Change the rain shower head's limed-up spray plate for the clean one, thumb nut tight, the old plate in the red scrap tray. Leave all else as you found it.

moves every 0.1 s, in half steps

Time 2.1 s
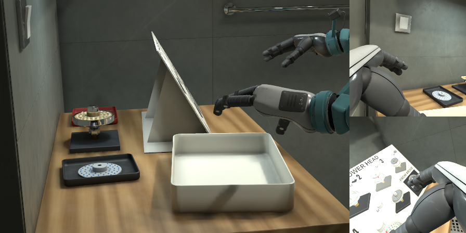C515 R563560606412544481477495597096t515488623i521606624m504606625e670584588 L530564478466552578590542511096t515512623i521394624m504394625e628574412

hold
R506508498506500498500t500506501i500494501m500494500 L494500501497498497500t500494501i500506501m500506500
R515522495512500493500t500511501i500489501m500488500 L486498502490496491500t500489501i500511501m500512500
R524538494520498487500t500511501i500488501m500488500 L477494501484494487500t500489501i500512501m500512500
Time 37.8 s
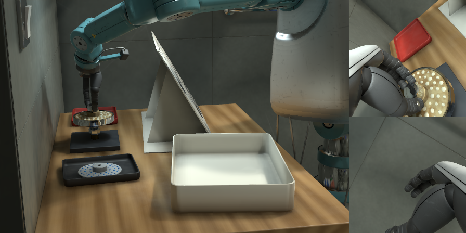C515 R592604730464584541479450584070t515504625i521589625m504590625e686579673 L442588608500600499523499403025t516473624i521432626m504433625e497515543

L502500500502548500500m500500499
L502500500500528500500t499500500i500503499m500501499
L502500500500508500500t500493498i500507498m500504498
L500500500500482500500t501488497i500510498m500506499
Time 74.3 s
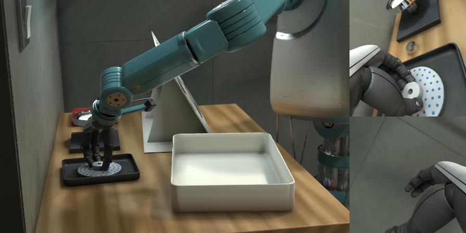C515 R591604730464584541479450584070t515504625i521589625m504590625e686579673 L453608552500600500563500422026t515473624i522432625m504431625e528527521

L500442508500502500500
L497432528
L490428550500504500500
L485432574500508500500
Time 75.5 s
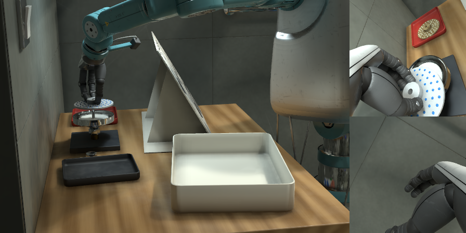C515 R592604730464584541479450584070t515504625i521589625m504590625e686579673 L445581598500600500551500414026t515473624i522432625m504431625e507513532

L488506568
L493512544502502502500
L497518522500502502500
L500514506
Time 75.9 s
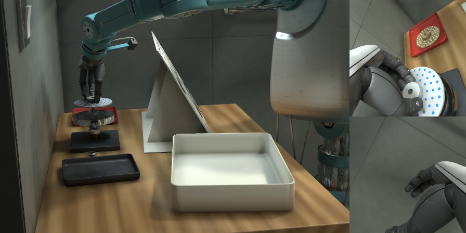C515 R592604730464584541479450584070t515504625i521589625m504590625e686579673 L443583608500600500549500413026t515473624i522432625m504431625e501514538

L500506500
hold
L500500500
hold
L500502500
L498504500
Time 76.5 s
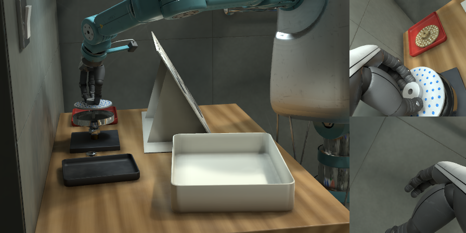C515 R592604730464584541479450584070t515504625i521589625m504590625e686579673 L443584608500600500549500413026t515473624i522432625m504431625e501514538

L498508500
L498508502
L500508500
L500508500
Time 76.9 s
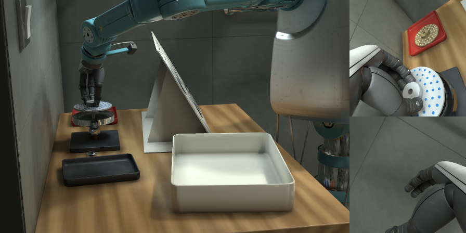C515 R592604730464584541479450584070t515504625i521589625m504590625e686579673 L443586609500600500549500413026t515473624i522432625m504431625e500514539

hold
L500502500
hold
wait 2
L500506500t502485496i499510497
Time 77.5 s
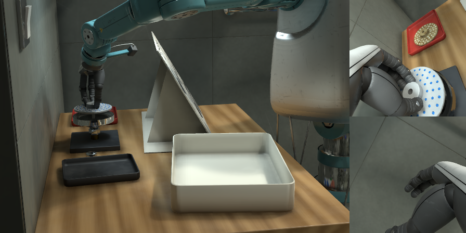C515 R592604730464584541479450584070t515504625i521589625m504590625e686579673 L443587609500600500549500413026t515473624i522432625m504431625e500514539

L500514500
L500520500
L500520500
L500516500
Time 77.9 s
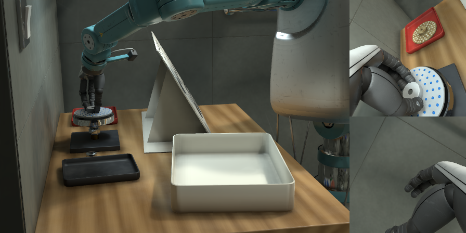C515 R592604730464584541479450584070t515504625i521589625m504590625e686579673 L443590609500600500549500413026t516473624i521432625m504431625e499514540

L500512500
L500508500
L500506500
hold
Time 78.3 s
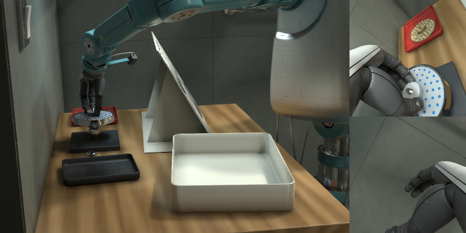C515 R592604730464584541479450584070t515504625i521589625m504590625e686579673 L443592609500600500549500413026t516473624i521432625m504431625e499515540

hold
Lt501488497i499507498m500504498
L500498500t500496499i500503499m500501499
Lt500501500i500499500m500499500
L500494500t500501500i500499500m500499500
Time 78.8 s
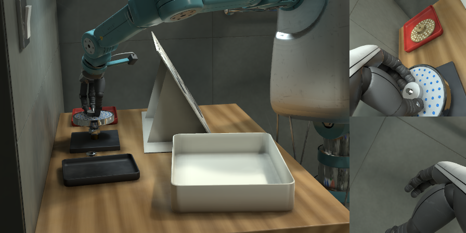C515 R592604730464584541479450584070t515504625i521589625m504590625e686579673 L443592608500600500549500413029t515475624i521431625m504430625e499515540

L500480500t500502500i500498500m500498500
L500462500t500502500i500498500m500497500
L500446492502494500500t500505500i500495500m500495500
L503438478502486500500t500505500e529496467
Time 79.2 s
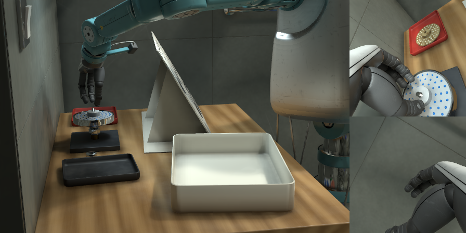C515 R591604730464584541479450584070t515504625i521589625m504590625e686579673 L443583607499600500551501414036t515478624i521427625m504426625e501514538

L504436454504470502500e548498452
L504440432508454502500t500503500e564492444
L503456418512446500500e570490444
L499476414512444496500
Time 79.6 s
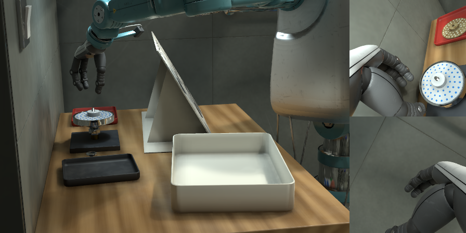C515 R592604730464584541479450584070t515504625i521589625m504590625e686579673 L443573593498600506576506436041t515481624i521425625m504425625e513512527

L495500420516442495500
L497524426518442495500
L500546436520444495500e541510477
L506558446520444495500e533524483
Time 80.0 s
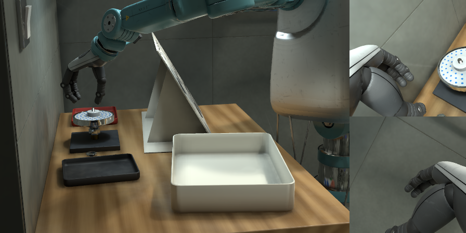C515 R592604730464584541479450584070t515504625i521589625m504590625e686579673 L443578579497598518596508473042t515482624i521425625m504425625e523512521

L513564456520444495500e530542487
L519564465520444497500e536556487
Re500502500 L521558471518448497500e538564491
L521550477516454497500
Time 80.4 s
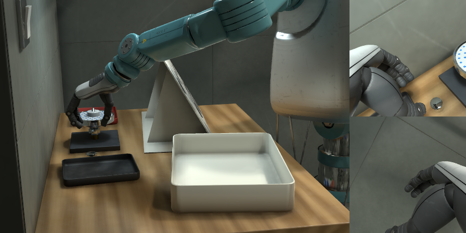C515 R592604730464584541479450584070t515504625i521589625m504590625e686579673 L447591572490595529599506512042t515482624i521425625m504425625e530523519

L519540485512464498500
L514532488510474498500
L508518494506484498500
hold
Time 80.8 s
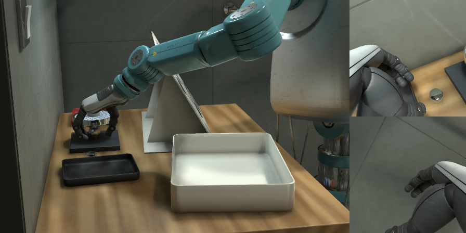C515 R592604730464584541479450584070t515504625i521589625m504590625e686579673 L449597570486593533596504529042t515482624i521425625m504425625e535531519

hold
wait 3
L500500498
hold
L500500498
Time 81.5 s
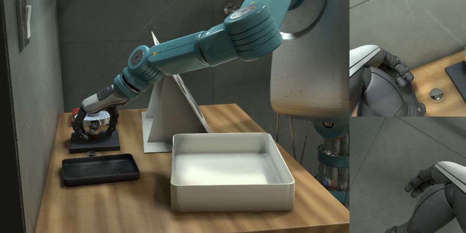C515 R592604730464584541479450584070t515504625i521589625m504590625e686579673 L449596570486593533596504529042t515482624i521425625m504425625e535531519

hold
hold
L496504506494508500500t500498500i500501500m500502500
L494508512486516502500t500496500m500501500
L491512518480524501500t500499500m500501500
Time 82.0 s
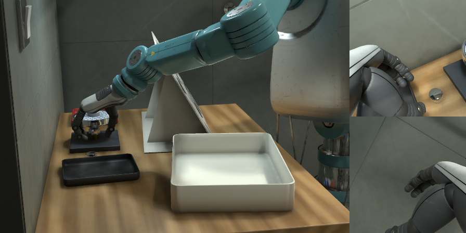C515 R592604730464584541479450584070t515504625i521589625m504590625e686579673 L448597571487595530597506523039t515480624i521426625m504426625e533530519

L489514520476530499500t500496500i500502500m500501500
L487518524474536497500t501489498i499507499m500504499
L485522528472540495500t500499500i499500500m501500500
L487526528472540493500t500504501i500498501m500500501
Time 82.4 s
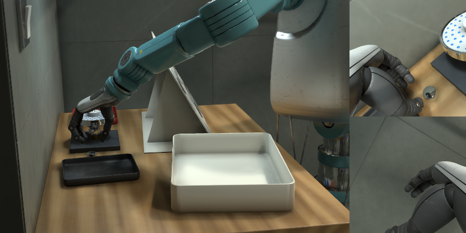C515 R592604730464584541479450584070t515504625i521589625m504590625e686579673 L446601575494599514600506497029t516473623i521430624m504428624e522524523

L487530526474536493500
L491536518482526495500
L496540510490516498500
L498534506496508498500e469494523
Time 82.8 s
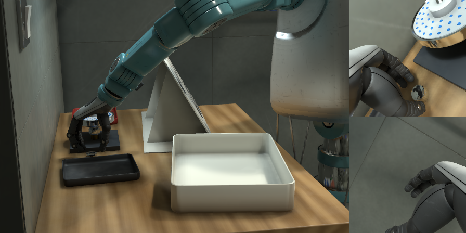C515 R591604730464584541479450584070t515504625i521589625m504590625e686579673 L444609578500600501597500477037t515479624i521427626m504427626e511520529

L498524502t500497500i500504500m500503500e477492517
L500514500t500494500i500506500m500506500e488494510
Li500506500
Lt500495500i500506500m500506500
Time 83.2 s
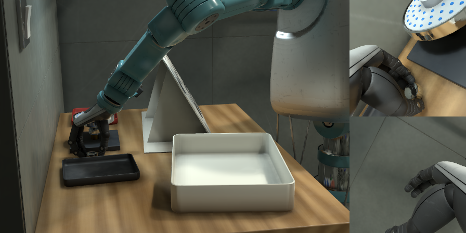C515 R592604730464584541479450584070t515504625i521589625m504590625e686579673 L444612579500600500597500476028t515475624i521432626m504432626e508519532

Lt500496500i500506500m500506500
Lt499500500i500502500m500502500
Lt500494498i500505498m500501499
Lt501488496i500508497m500502498
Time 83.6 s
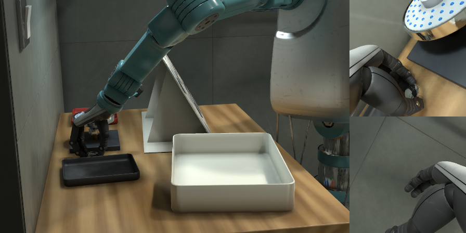C515 R592604730464584541479450584070t515504625i521589625m504590625e686579673 L444612579500600500597500476023t515474625i521435626m504436626e508519531

Lt502483495i499510497m500504498
Li499510497
Li499511497m501505499
hold
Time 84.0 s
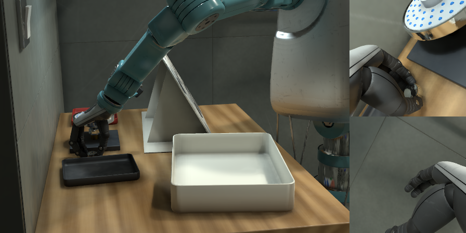C515 R592604730464584541479450584070t515504625i521589625m504590625e686579673 L444612579500600500597500476021t515471624i521435625m504436625e508519531

hold
L500488500
L500472500500498500500t501489497i499509497m500503498e506488492
L500454500500488500500e512486486
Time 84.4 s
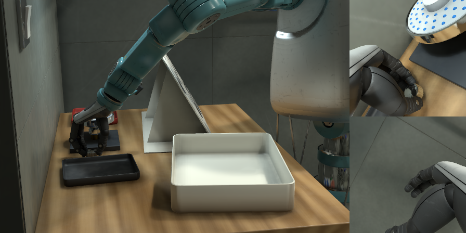C515 R591604730464584541479450584070t515504625i521589625m504590625e686578673 L444609579500600500597500476021t515472624i521435625m504436625e509518531

Re500502500 L500440500500476500500e519490485
L500422502500458500500t501488497m500503499
L500410506498444500500t501487497
L499414524500432498500t502485496i500510497m500504499
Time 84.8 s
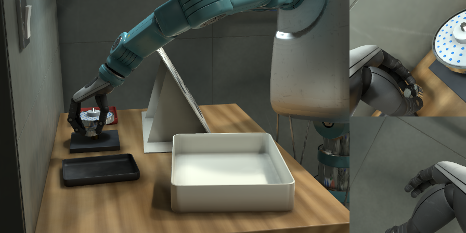C515 R592604730464584541479450584070t515504625i521589625m504590625e686579673 L444594579500600500600500504021t515472624i521435625m504436625e512517528

L497428542500424496500t502483496i500512497
L490446560500420494500t502483495
L486462570500420494500m501505498
L485476574498420496500i499513496
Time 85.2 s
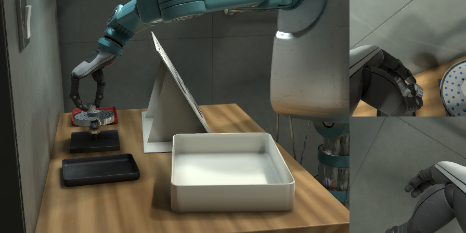C515 R592604730464584541479450584070t515504625i521589625m504590625e686579673 L443582590503600502583496556020t516471624i522435626m504436625e498515541

L487486574496420498500
L494494570494424502500e436484624
L500498564494428504500e454488613
L500506548496438504500e469494595
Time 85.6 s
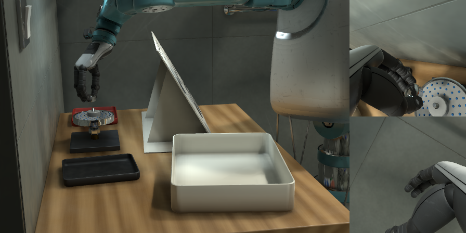C515 R591604730464584541479450584070t515504625i521589625m504590625e686579673 L441580604502600501541499591020t516471624i522435626m504436625e485512566

L503516534498450502500
L501522518498462502500
L500524506500474502500
L500516500500486500500
